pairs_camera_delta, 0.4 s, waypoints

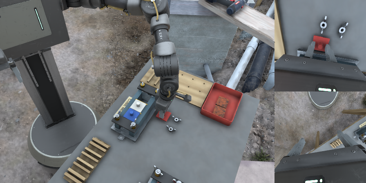R -456 -21 770, -1 64 77, 85 -40 34, 110. L 120 93 1031, -1 65 76, -51 65 -56, 34. Base. Camera 1716, 1 -64 -76

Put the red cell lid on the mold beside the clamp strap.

R: position x=+0 y=+0 z=+0 | L: position x=+0 y=+2 z=+2 rotation rx=-0.1 ry=+0.1 rz=+0.0 grip=-34 | base forward=+0 left=+0 turn_left=+0.0
